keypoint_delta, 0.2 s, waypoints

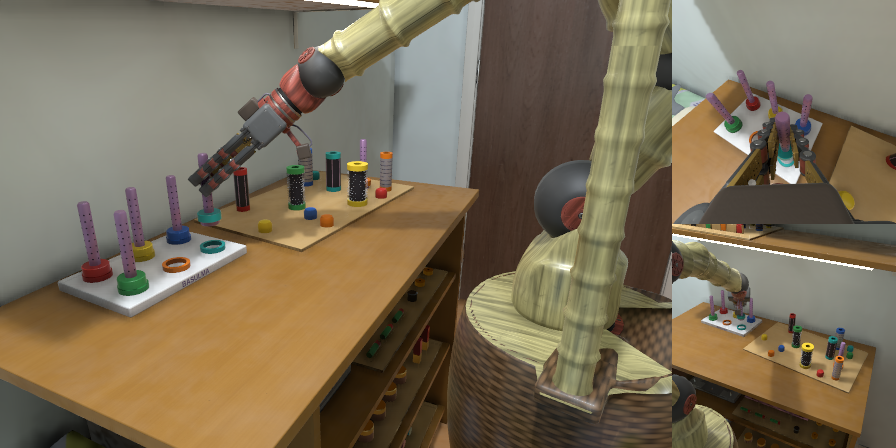R -236 236 854, -76 65 -3, -3 2 100, 16. Camera 390, 0 36 93, 100 1 0

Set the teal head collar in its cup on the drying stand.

R500510500499501510499500492
